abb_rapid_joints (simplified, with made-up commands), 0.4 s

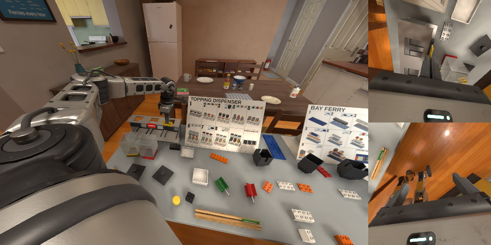R joints 105 79 -100 143 -85 90 -116, 270 -260 260, 0 0 -100, 0 -100 0, 110. L joints 84 73 -97 77 -92 80 -50, 425 519 163, -5 7 -100, -81 -59 0, 2. Torso joints 475. Base. Head 45 38. Camera 101 61 581, 56 56 -61, 71 -71 0
T_ROB_R: MoveAbsJ [104.5,78.7,-99.9,142.9,-84.8,90.4,-116.0], v10, fine, tool0;
T_ROB_R: g_MoveTo 110.0;
T_ROB_L: MoveAbsJ [84.1,73.3,-97.5,76.7,-92.2,79.9,-49.7], v10, fine, tool0;
T_ROB_L: g_MoveTo 2.1;
Set_torso [475.2];
Set_base [0.0,0.0,0.0];
Set_head [45.0,37.9];

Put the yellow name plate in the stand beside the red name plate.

T_ROB_L: MoveAbsJ [83.3,72.1,-97.8,75.3,-92.6,79.7,-49.9], v20, fine, tool0;
T_ROB_L: g_MoveTo 0.2;
